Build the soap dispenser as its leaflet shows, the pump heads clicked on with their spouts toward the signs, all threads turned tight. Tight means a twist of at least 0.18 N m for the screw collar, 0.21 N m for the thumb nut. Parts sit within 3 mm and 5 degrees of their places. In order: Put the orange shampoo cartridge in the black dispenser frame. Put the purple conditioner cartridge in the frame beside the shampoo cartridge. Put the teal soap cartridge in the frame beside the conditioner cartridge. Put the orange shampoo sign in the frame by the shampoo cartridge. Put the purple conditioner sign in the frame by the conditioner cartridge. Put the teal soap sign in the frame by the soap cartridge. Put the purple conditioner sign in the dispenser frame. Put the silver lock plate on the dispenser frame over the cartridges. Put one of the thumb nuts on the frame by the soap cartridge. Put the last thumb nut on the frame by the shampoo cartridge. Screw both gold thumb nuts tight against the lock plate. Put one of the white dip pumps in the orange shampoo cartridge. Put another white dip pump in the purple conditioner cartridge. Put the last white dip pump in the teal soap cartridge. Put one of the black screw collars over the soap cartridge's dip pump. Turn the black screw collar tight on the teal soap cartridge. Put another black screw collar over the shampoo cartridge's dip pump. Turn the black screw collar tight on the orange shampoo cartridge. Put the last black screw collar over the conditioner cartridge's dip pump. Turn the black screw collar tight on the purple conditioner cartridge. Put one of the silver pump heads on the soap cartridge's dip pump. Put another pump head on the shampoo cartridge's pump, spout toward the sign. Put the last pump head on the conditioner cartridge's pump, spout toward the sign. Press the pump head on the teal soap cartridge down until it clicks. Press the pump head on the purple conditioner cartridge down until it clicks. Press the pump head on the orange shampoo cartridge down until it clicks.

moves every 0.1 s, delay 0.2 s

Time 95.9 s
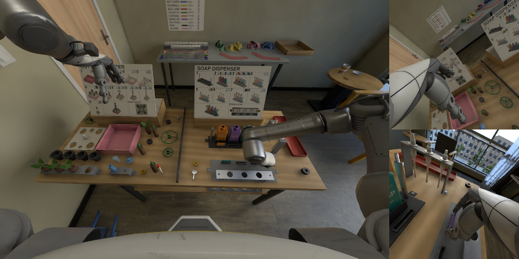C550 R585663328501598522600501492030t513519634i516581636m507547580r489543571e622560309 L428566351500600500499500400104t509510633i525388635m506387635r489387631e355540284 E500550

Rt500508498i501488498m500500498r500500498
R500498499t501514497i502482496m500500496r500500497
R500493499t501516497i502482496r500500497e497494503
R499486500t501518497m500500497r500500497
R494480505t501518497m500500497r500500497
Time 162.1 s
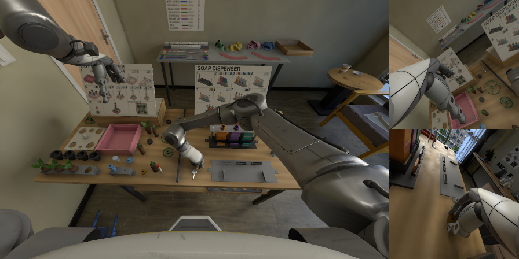C550 R501667328500600500586500449018t515531634i526566635m506565635r489544567e548575330 L429566351500600500499500400104t509510633i525388635m506387635r489387631e356540284 E500550

Rt502522493r500501497 Li501500500r499555485
Rt502522493r500501497 Lr500564458
Rt502522493 Lr501546444
Rt501522493r500501498 Lr502517456
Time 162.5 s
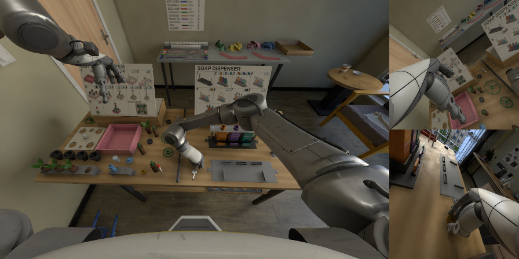C550 R501667328500600500586500449018t515531634i527566635m506565635r489544563e548575330 L429566351500600500499500400104t509510633i525388635m506387635r488411630e356540284 E500550

Rt501522493
Rt501522493r500502499 Lr501499493
R501497499t501522493 L501500498t501496501i500502501m500502500
R502488499t501522493 L502508492500502500500t501493501i500506501m500505500r500500499
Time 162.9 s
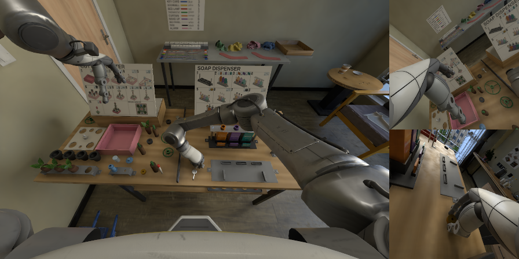C550 R501667328500600500586500449018t515531634i527566635m506565635r489546561e548575330 L429566351500600500499500400104t509510633i526388635m506387635r489457574e356540284 E500550

R506478499500501500500t501522493m500491496 L502517485500505500500t502490501i500509501m500508500
R521471499500507500500t501522493 L502529475500508500500t502490500i500509500m500510500
R536467500500514500500t501522493 L503539468500511500500t502491500i500503498m500511500
R546466501500517500500t501522493 L504545464500512500500t502491500m500511500
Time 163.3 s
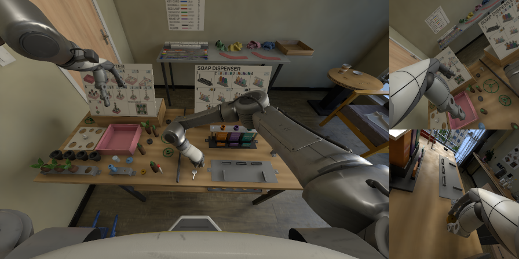C550 R502663328500600500586500449018t515531634i527566635m506565635r489547560e550572330 L429570348500600500496500400093t510503634i526396637m506392635r490457571e354541281 E500550

R550467501499518500500t501522493 L505548464500512500500t502490500i500502498m500511500
R550468500499519500500t501522493 L504551465500512500500t502490500i500506500m500511500
R549468500499519499500t501522493 L503552467500511500500t502490500i500510500m500511500
R550468501499519499500t501522493e553475487 L502553470499510500500t501492500i500511500m500505500
